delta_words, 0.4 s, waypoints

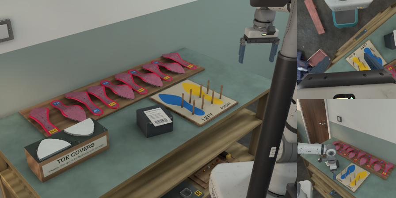R 415 526 1176, 0 100 0, -99 0 -10, 110. Base. Camera 833, 0 51 86, 100 -1 0

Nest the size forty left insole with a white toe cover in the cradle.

R left 2 near 1 tipaway 0 B555505592
